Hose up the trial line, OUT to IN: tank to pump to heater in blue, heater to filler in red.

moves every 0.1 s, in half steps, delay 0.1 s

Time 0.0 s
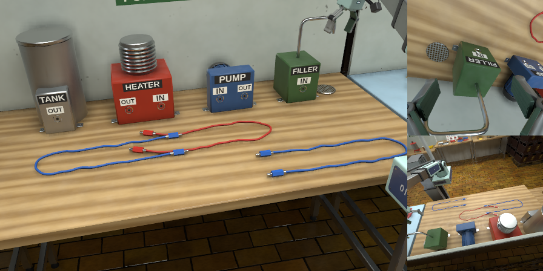C532 R610605574474597505420482443096e625556547

hold
B505500500
B518500500
B535501500
B547501500
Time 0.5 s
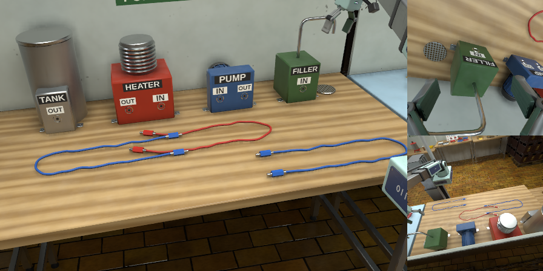C532 R606605574474596505420481443096e623556546

B550500500
B544500500
B530501500
hold
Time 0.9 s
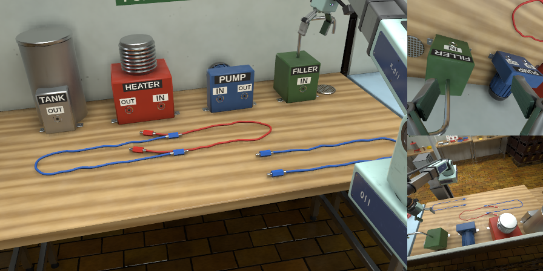C532 R586605569475597505420482443096e604556542

hold
hold
hold
hold
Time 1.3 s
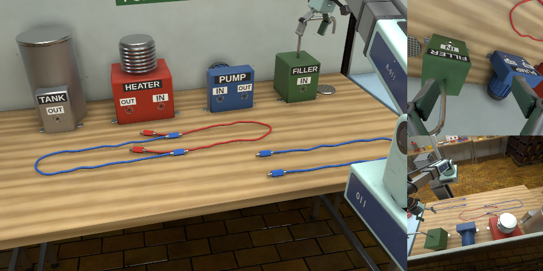C532 R586605569474597505420482443096e601556542

hold
R474510484497494497460
R443522467495486493460
R411534449492478490460
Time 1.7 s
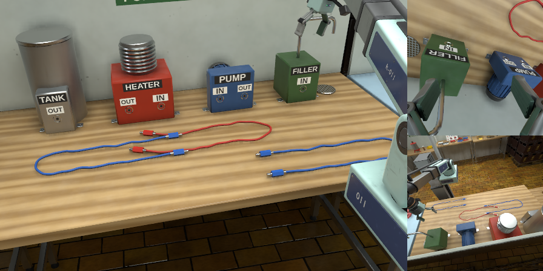C532 R584606568475597504420482442091e600556541

R394540439492474488460
R388542433492470488478
R385544431491468486500
R382544431491464483500
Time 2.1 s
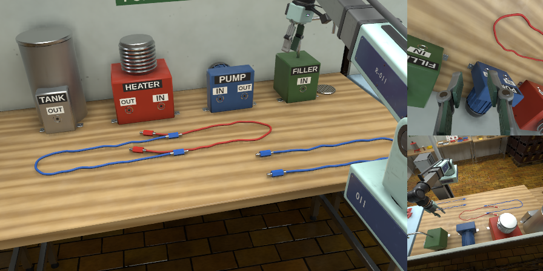C532 R567613558482598497429484432036e584561536

R382544431492462482500
R381544432493460481500
R382544434493458481500
R382544439493456478500
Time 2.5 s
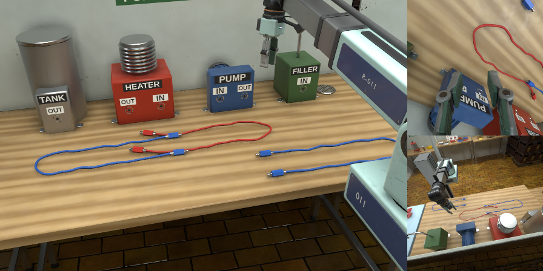C532 R547620546494599490444488418036e562567530

R383546445493456478500
R381544449496456478500
R382544452498456479500
R379544455499456477500
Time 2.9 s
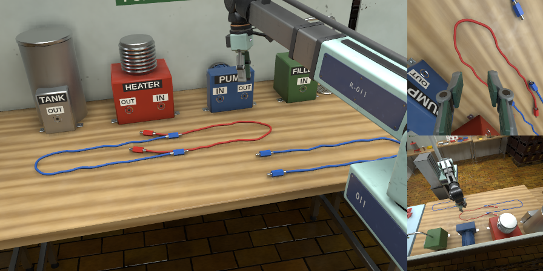C532 R528627537510599487465491407036e537573523

R376544461502458477500
R372544465502458477500
R370546468503460479500
R368546470503460481500
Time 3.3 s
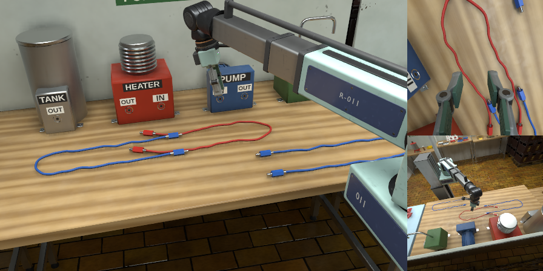C532 R507635530526596492488495401036e511581516

R368548470505464483500
R370546471506466484500
R374548472505470486500
R384550476506472487500
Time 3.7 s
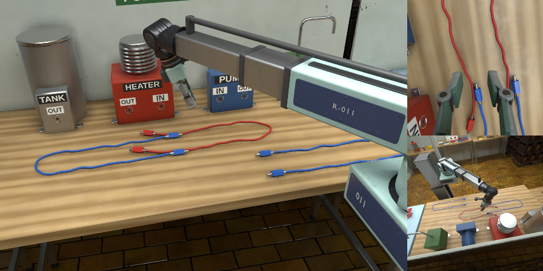C532 R486643525536593501509498400036e486589508

R397552477505476488500
R420556481504484493500
R441554487
R469542493500496500500
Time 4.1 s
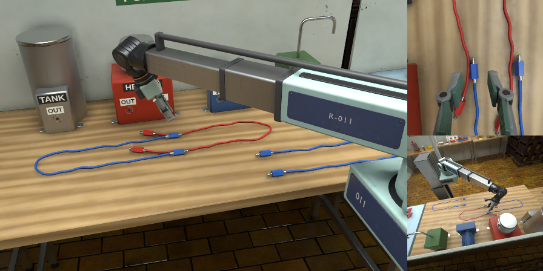C532 R469651522542590509521500402036e466598501

hold
R496508499
hold
hold
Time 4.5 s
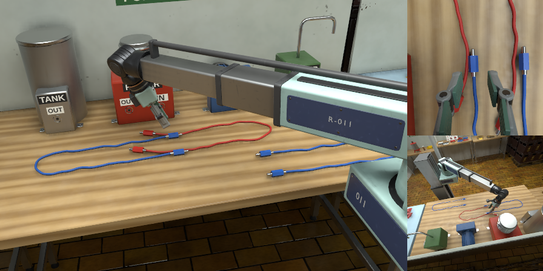C532 R466655521542590509522500403036e462602500

hold
R507520504500500500490
R515540508
R520552510500498500500
R519550509
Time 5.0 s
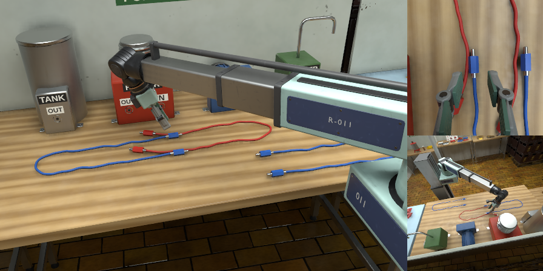C532 R467658521542590509522500403035e463605501

R516542506
R511536502
R510522492
R508510483
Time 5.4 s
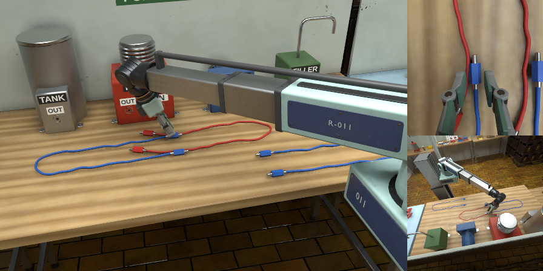C532 R470666523541590510523500403026e466611502

R507502471
R506502470
R505506477
R502510489
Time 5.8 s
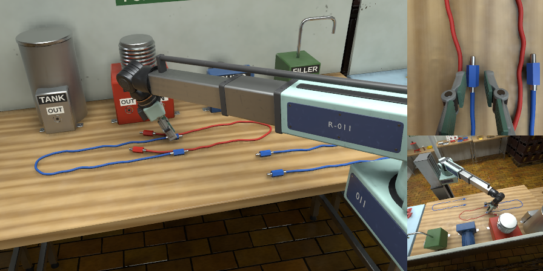C532 R471667519541591510523500403026e467612498

R501514496
R501514499
hold
hold
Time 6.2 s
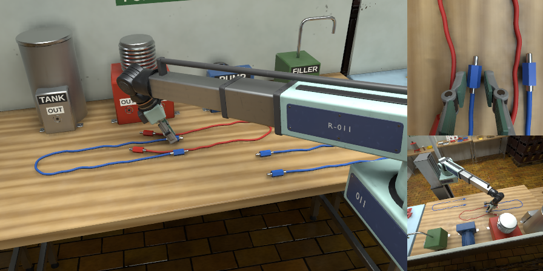C532 R472669518541591510523500403026e468614497

R500500500500500500474
hold
R500500500
hold
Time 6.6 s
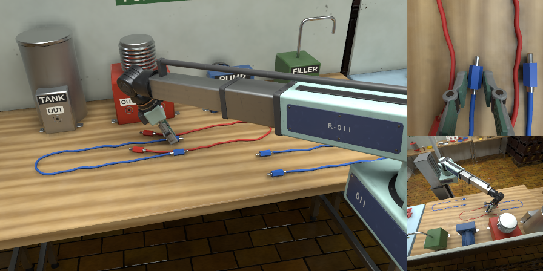C532 R472669518541591510523500403019e468614497

hold
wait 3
R497468500
R492434500500498500500
R470406497500486500500
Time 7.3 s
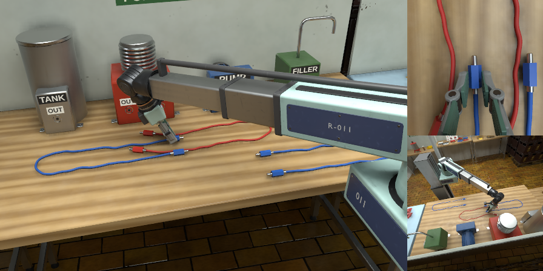C532 R472668518541591510523500403018e468614497

R444402493500470500500
R417420487501458499500
R400442485501452499500
R393468484500450500500
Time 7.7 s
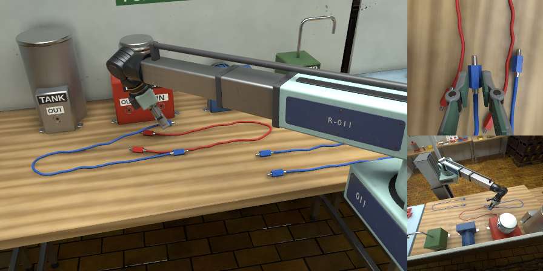C532 R464653517540591515535500407018e462600493

R392484486500450500500
R399496487500450500500
R402500486500450500500
R409504488500450500500
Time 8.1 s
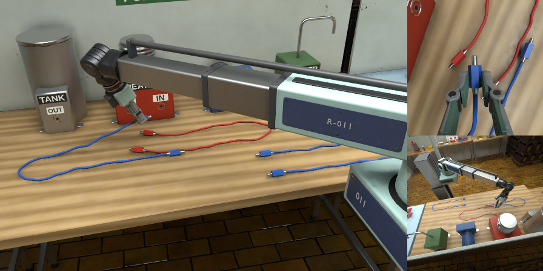C532 R447649514534590526560500420018e449597486

R412504487499450501500
R414504487499450501500
R413504486499448501500
R414504487500448500500
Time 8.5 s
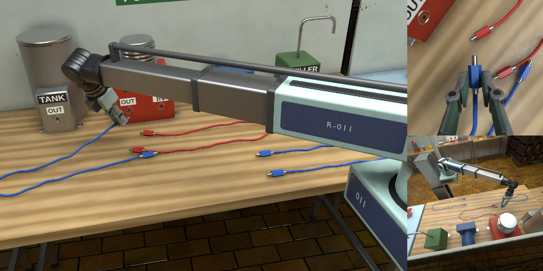C532 R432650512526590534581500441018e439597481

R412506487501450501500
R410506486501450501500
R407504486499450501500
R403504488499450501500
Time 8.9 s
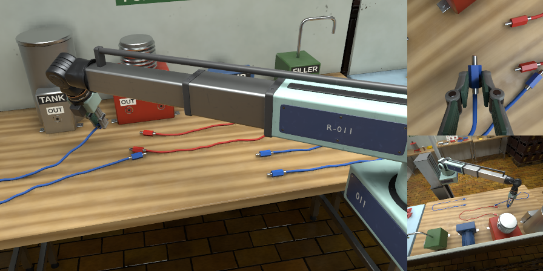C532 R417650510515590540594500466018e431598476

R397506488500450500500
R392510494500450500500
R387514500500450500500
R392520512499454501500
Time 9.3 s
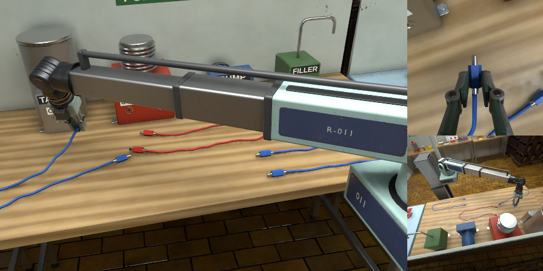C532 R401651508503590543600500495018e422599473

R403524523499460501500
R431526537500472500500
R455524543500482500500
R478518537
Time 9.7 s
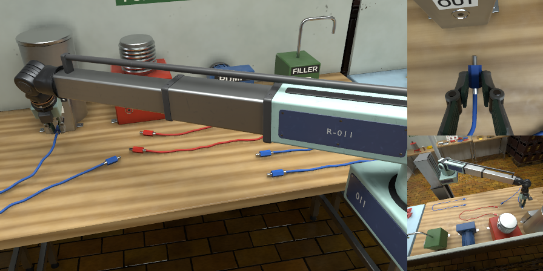C532 R384655511493591542598499518018e411602477

hold
hold
hold
hold
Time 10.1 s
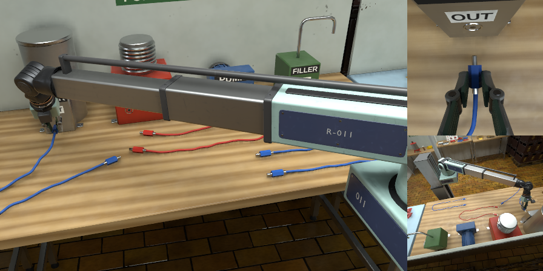C532 R381657515491591541598500522018e409604481

hold
R496500513
R494500527
R489500539
R489500542500498500500
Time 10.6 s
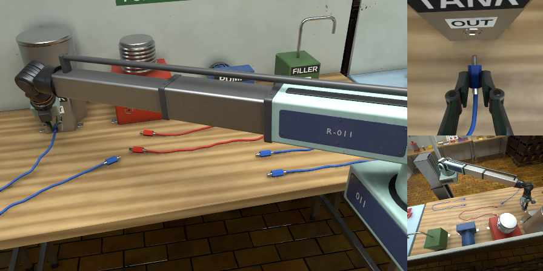C532 R381657518491591541598500522018e409604483

R491500537
R493500531
R494500527
R494498524
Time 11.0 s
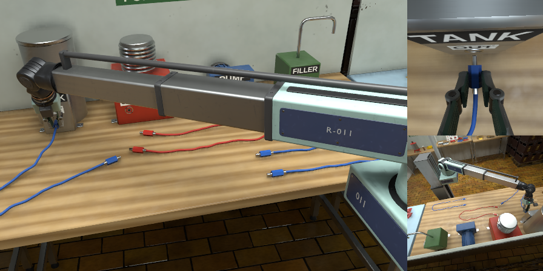C532 R379658524491591541597500523018e407604489

R494498524
R494500524
R494500527501500501500
R493500529
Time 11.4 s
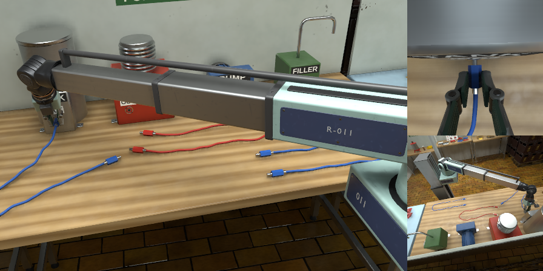C532 R379657527491591541597499523018e406604492

R493500529
R492500533
hold
hold
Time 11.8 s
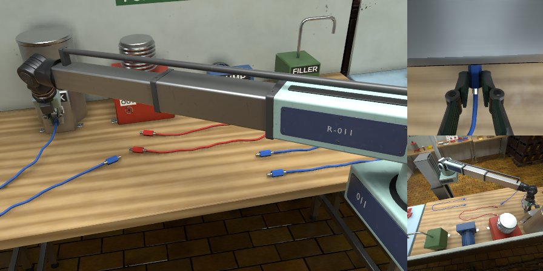C532 R378657528492592539597499522018e405604494

hold
hold
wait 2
R498502514
R499502504
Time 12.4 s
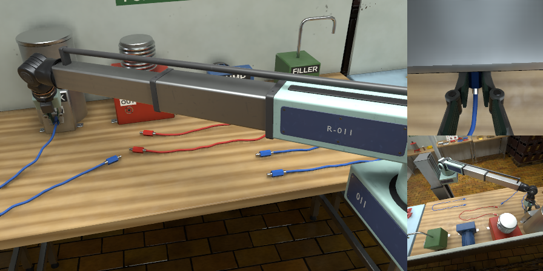C532 R378657529491592539597500522018e405604495

R500502500
R501500499
R501500499
hold
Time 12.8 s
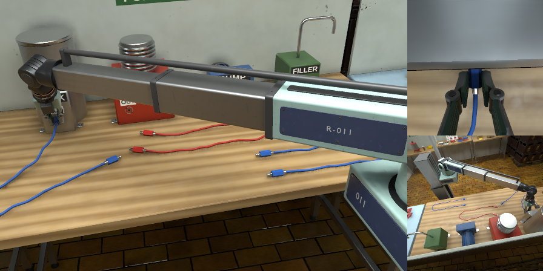C532 R378657529490591541597500523018e406604494

hold
R501500499500500500518
hold
hold
R501500499
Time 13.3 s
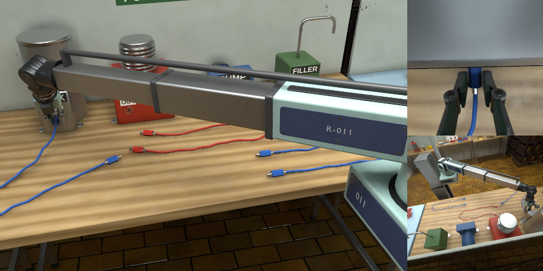C532 R378657528490591541597500523030e406604493

hold
hold
R504486490500502500500
R511462473500506500500
R526444451500514500500
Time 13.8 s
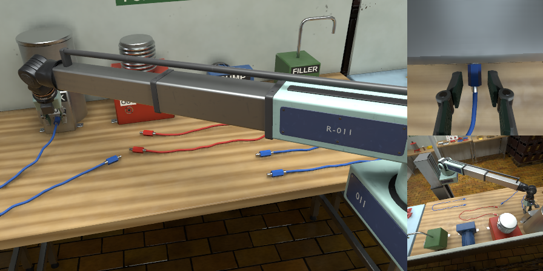C532 R379657527490591541597500522036e406604493

R542442433500528500500
R556454426500540500500
R561470426501548499500
R562480432501550499500
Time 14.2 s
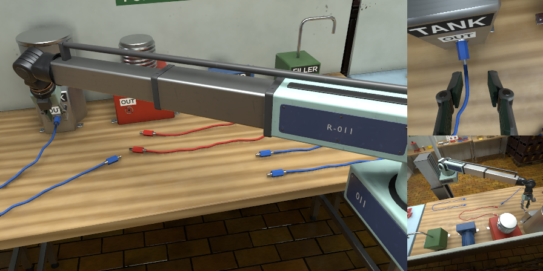C532 R386648517497591542600500507036e409596484

R559488438501550499500
R557494441500550500500
R557498443500550500500
R557500446500550500500
